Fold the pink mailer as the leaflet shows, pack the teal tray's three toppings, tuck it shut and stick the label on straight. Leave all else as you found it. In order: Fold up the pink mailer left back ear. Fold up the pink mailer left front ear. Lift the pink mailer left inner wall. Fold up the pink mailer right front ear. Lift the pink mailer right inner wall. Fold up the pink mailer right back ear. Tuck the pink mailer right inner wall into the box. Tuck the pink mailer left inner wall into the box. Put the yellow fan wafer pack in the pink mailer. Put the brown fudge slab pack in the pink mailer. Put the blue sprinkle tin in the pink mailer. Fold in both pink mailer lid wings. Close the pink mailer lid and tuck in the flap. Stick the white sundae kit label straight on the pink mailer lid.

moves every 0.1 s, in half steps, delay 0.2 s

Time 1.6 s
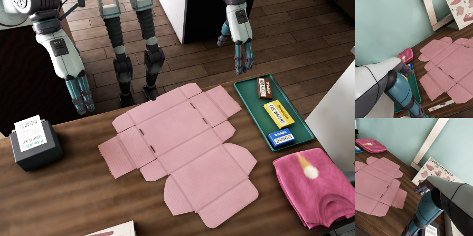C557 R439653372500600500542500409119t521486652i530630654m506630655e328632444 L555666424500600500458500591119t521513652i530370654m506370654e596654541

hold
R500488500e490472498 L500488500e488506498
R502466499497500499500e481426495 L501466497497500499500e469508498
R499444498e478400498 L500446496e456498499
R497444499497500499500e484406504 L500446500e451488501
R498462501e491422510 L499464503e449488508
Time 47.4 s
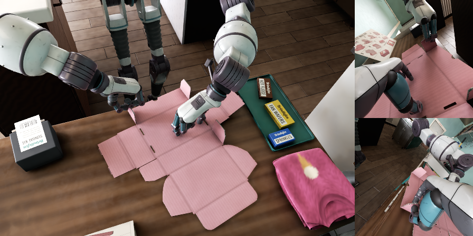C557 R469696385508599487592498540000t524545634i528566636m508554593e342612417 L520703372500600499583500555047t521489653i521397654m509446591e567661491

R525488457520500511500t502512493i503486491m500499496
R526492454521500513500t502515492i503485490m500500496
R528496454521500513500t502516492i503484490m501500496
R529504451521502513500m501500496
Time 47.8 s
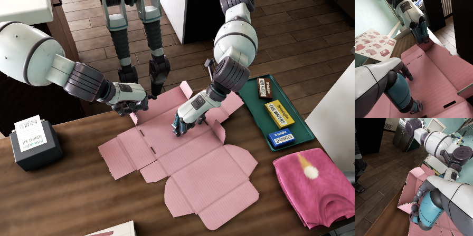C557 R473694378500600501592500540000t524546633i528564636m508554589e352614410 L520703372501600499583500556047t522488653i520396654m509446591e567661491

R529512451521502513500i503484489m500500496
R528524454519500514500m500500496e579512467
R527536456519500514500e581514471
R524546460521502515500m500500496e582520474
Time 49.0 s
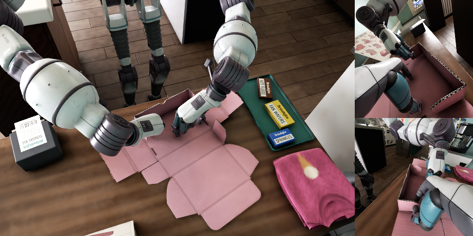C557 R482700364483594529591504541000t521546632i528564635m509556579e384620399 L520703372501600500583500556047t521488653i520395654m509446591e567660491

R495512504t500499500i499500500
R495510504i499501500
R494500502t500498501
R492460506499502498500i500501500
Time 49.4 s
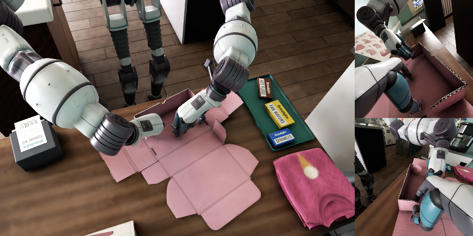C557 R481701365482594529591505541000t521545632i528565635m509556579e383620399 L520703372501600500583500556047t521488653i520395654m509446591e567661491

R486424512497504499500t500497500i500503500
R472424510494514496500t501493500i499509500m500499504
R457448505488524492500t502490502i498513500m500500507e402464525 L500526506
R449470497485530489500t502489502i498513500m500500507e395468535 L500504504
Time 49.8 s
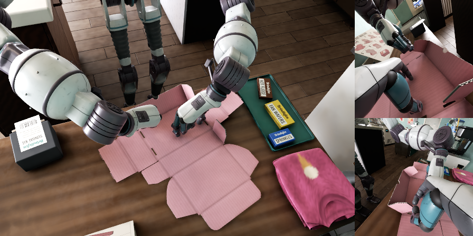C557 R478688367485595526593505536001t521541632i528569635m509556580e372615400 L520703372501600500583500555047t521488653i521395654m509446591e567660491

R450478495485530489500t502490501i498512500m500500507e400472541 L496484502
R451480497485530489500t501490500i498511500m500499506e408474545 L481474491
R452480498484530487500t501492501m500499505e412470548 L466476480m500500502
R450486499485530489500t501497499i500504500 L451494475
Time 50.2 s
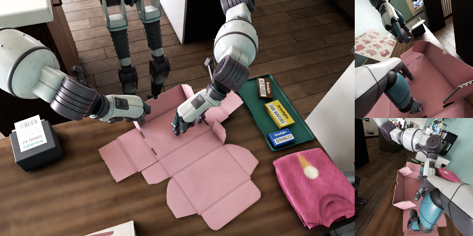C557 R468682366497599516599501514022t523528634i525586635m509555590e351608408 L519700371500600500583500555047t521488654i521396655m509446591e568660490

R452490498485530489500t500500499i500501500 L447500472
R459494495487532490500t500502499 L448502470
R464504496488534492500t500502500 L454502474
R469512493491534495500 L472504484
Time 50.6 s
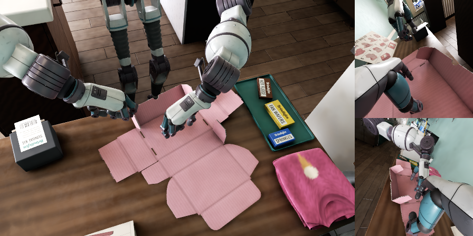C557 R459678364507600504599494492026t524525633i525590635m509554592e335602418 L508698365500600500583500555047t522488654i521396655m509446593e561659483

R473518492494534496500
R481526491497536497500
R485532491497536499500
R487536490498536501500
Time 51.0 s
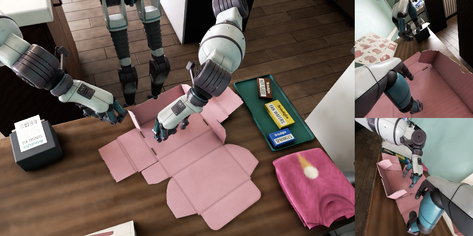C557 R453681362510599497594490467025t524526634i525590635m509554592e328599424 L505698363500600500583500555047t522488654i521396655m509446593e559658480

R486538488498536501500
R486544488500536500500
R488550488500534500500
R491568489498528501500
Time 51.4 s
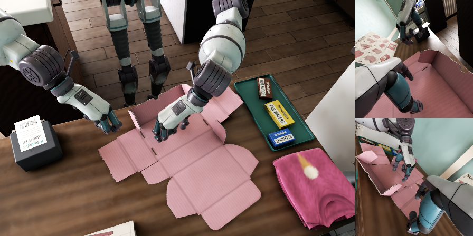C557 R451688360509599495582489443025t524526634i525590635m509554592e327601427 L505698363500600500583500555047t522488654i521396655m509446593e559658481

R493584494498520501500
R495562498499510503500
hold
R499504498
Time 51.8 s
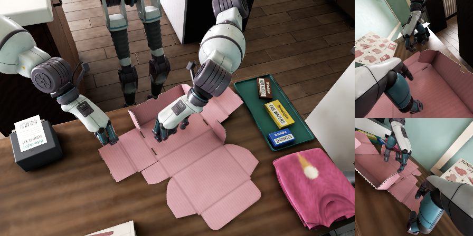C557 R449701358508599493572490432025t524526634i525590635m509554592e329610428 L505698363500600500583500555047t522488654i521396655m509446593e559659481

L499504503
hold
hold
R498504501 L500504500
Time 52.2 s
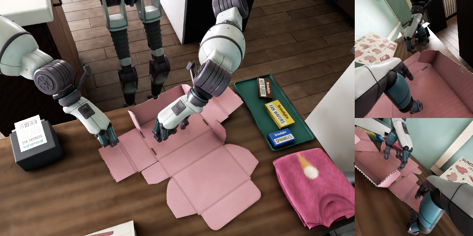C557 R449702358507599493572490432025t524526634i525590635m509554592e329610427 L504698363500600500583500555047t522488654i521396655m509446593e559659481

L498504501
L498504501
R500502500
hold
hold
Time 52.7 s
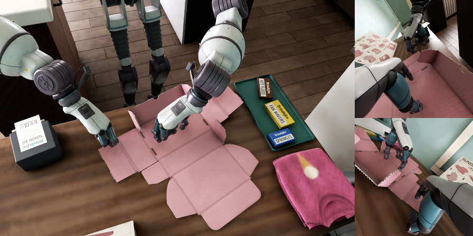C557 R449702358507599493572490432025t524526634i525590635m509554592e329610428 L504698363500600500583500555047t522488654i521396655m509446593e558659481

R511520485497496497500e513506490 L501522493500496500500
R518536471495492493500e524518484 L502540484500492500500
R516538476 L501548487
R507528491499498498500 L500542496
R501514497 L503538501
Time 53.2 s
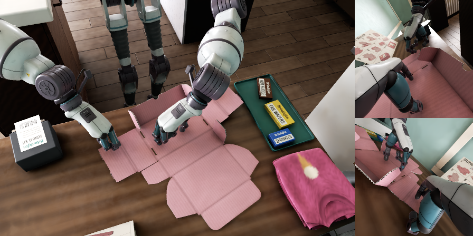C557 R452707354510599491574487434025t524526634i525590635m509554592e333613425 L504703361500600500581500558048t522489653i521396655m509446593e556659480

Lt498497500
hold
L504538500t499497500
R503506492t501498501 Lt499496500
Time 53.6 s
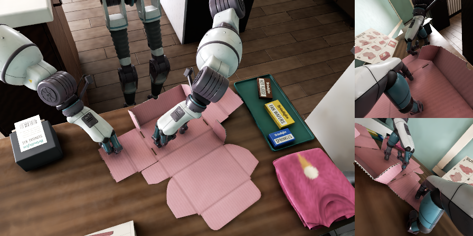C557 R452709355510599491574486435023t524528633i525590635m509554592e333614425 L504703361500600500581500558048t522490653i521397654m509446593e556659480

R506504489501500502500 Li500498501
R510502483 Lt499496500
R512500478503500501500t501498502 Lt499496500
R512500478503500503500 Lt499495500
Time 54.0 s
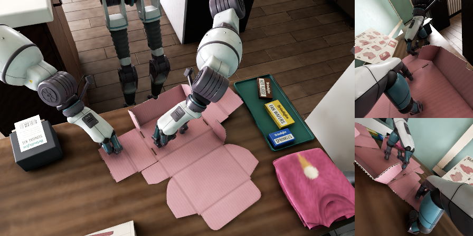C557 R452709354509599492575488435025t524527633i525590635m509554592e335614424 L504703361500600500581500558048t521490653i521396654m509446593e556659480

R508500482 Li501498500
hold
hold
hold
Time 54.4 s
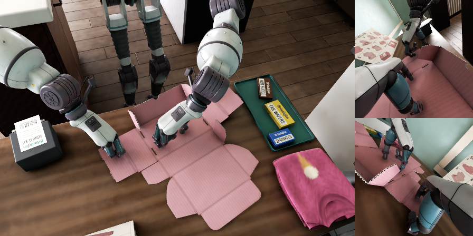C557 R454708352508599493575490434026t525525634i525590635m509554592e336614422 L504703361500600500581500558048t522489653i521396654m509446593e556659480

Rt499501500 L502538499t498495501
Lt498494501
R502502490t499501499
R504502488 L502540499500500500500
hold
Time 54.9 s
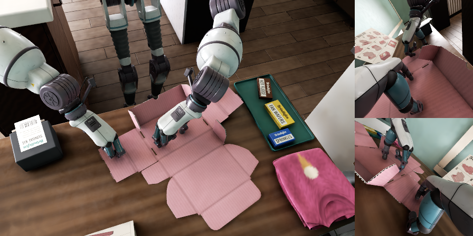C557 R454708351508599493575489434025t524526634i525590635m509554592e336614422 L504703361500600500581500558048t522489653i522396654m509446593e556659480

Lt497493500
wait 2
R503502492t500501499
R504502490t500502499
Lt497492499
Li500498501
